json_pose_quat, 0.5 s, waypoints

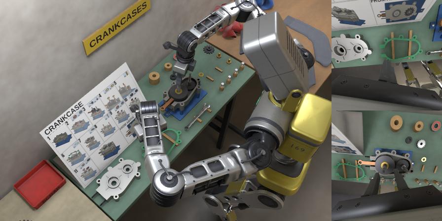R 441 -45 180, 8 3 -100, 13 -99 -2, 39. L 408 246 131, 0 0 -100, -49 -87 0, 0. Base. Camera 40 769 1282, 28 -48 -83, -87 -50 0
{"right": {"position": [0.441, -0.045, 0.180], "rotation": [0.010, -0.997, -0.062, -0.039], "gripper": 0.039}, "left": {"position": [0.408, 0.246, 0.131], "rotation": [0.000, 0.967, -0.255, -0.001], "gripper": 0.000}, "base": [0.000, 0.000, 0.000]}

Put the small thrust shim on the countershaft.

{"right": {"position": [0.433, -0.153, 0.170], "rotation": [0.007, -0.999, 0.040, -0.020]}, "left": {"position": [0.408, 0.246, 0.132], "rotation": [0.001, 0.967, -0.255, -0.003]}}
